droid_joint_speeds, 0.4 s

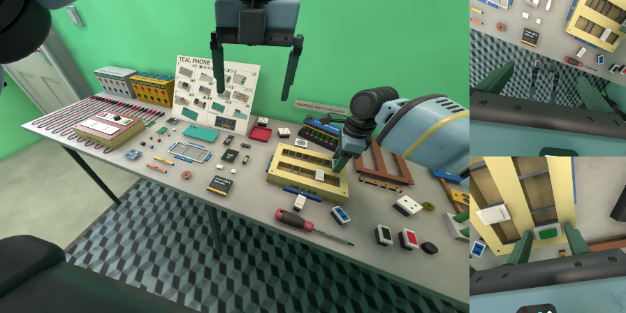R joints 115 22 -83 57 83 -92 -48, 662 -204 63, 1 -1 -100, 99 -14 1, 55. L joints 154 16 -97 75 122 -101 60, 514 71 333, 0 0 -100, 0 -100 0, 110. Torso joints 372. Base. Head 15 44. Camera 206 21 458, 70 19 -69, 26 -97 0

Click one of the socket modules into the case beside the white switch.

[0.06, 0.21, 0.05, 0.24, 0.03, -0.11, -0.24, 0.50, 0.00, 0.00, 0.00, 0.00, 0.00, 0.00, 0.00, 0.00, 0.000, 0.000, 0.000, 0.000, 0.00, 0.00]
